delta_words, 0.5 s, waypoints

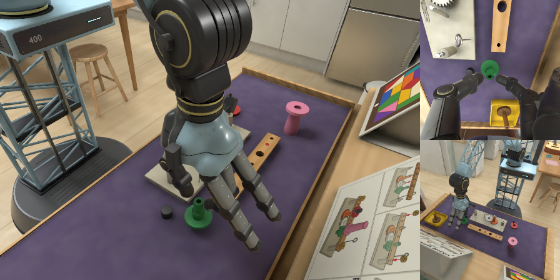R -4 378 292, 0 100 0, 83 -1 -56, 25, tips 0 -26 176, 30 124 158, 0 22 177, -30 120 161. Camera 1277, 3 65 76, 100 -4 0

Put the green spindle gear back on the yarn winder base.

R down 18 tipaway 0 open 3t500499500i500502498m500503501r500505496
